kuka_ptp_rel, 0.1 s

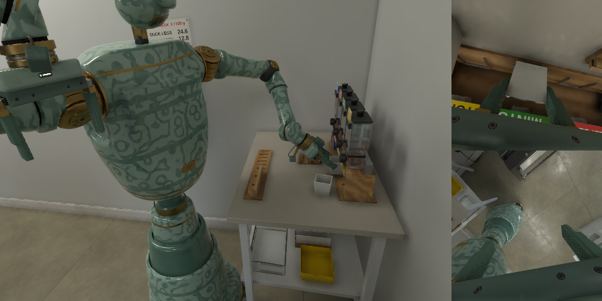R joints -39 99 88 132 -120 157 172, 249 -341 456, 0 0 -100, 0 -100 0, 110. L joints 60 71 -104 103 8 -60 -47, 466 464 57, 72 31 -62, -39 92 0, 57. Torso joints 388. Base. Camera 730 -490 610, -58 68 -45, 79 61 -10

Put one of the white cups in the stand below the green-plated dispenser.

L: PTP_REL {A1 0.31, A2 -0.59, A3 0.16, A4 -1.38, A5 0.25, A6 1.04, A7 -0.68}
L: GRIP(52.3)
